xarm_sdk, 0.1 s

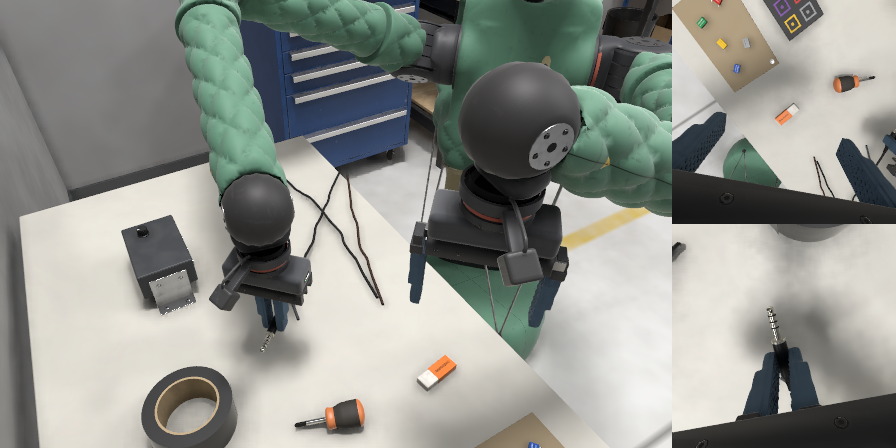R 861 -317 57, 0 0 -100, 0 -100 0, 11. L 916 -52 241, 0 0 -100, 0 -100 0, 110. Camera 1286 -85 640, -73 -23 -65, -28 96 -2
right.set_servo_cartesian([861.4, -317.0, 56.7, 179.9, 0.1, 0.1])
right.set_gripper_position(88)
left.set_servo_cartesian([916.4, -52.1, 241.0, -179.8, 0.1, 0.0])
left.set_gripper_position(850)

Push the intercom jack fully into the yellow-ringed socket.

right.set_servo_cartesian([848.5, -346.9, 47.3, 180.0, 0.2, -14.0])
right.set_gripper_position(0)
left.set_servo_cartesian([916.4, -51.8, 241.0, -179.9, 0.0, 0.0])
